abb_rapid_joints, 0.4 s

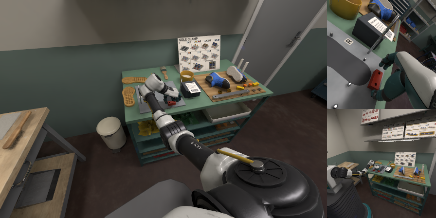R joints 47 5 52 -39 -101 94, 564 -401 46, 1 -10 -100, -24 -97 9, 64, tips 15 7 124, 24 86 125, 7 86 125, -10 40 62, -22 39 58. Torso joints 350. Base. Head -30 45. Camera 80 -44 601, 59 -35 -73, -50 -87 2
MoveAbsJ [47.4,5.1,52.1,-39.3,-101.2,94.0], vmax, fine, tool0;
g_MoveTo 64.2;
Set_thumb [14.6,6.8,124.3];
Set_index [23.6,85.9,125.2];
Set_middle [6.5,86.1,125.2];
Set_ring [-9.8,40.5,62.3];
Set_little [-21.7,38.7,57.6];
Set_torso [350.0];
Set_base [0.0,0.0,0.0];
Set_head [-30.0,44.9];

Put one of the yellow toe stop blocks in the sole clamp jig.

MoveAbsJ [41.1,13.6,73.8,-24.4,-106.0,66.4], vmax, fine, tool0;
g_MoveTo 63.3;
Set_thumb [14.7,6.9,124.3];
Set_index [23.6,86.5,125.2];
Set_middle [6.5,86.6,125.2];
Set_ring [-9.8,40.9,66.1];
Set_little [-20.9,39.2,59.8];
Set_head [-29.9,44.9];
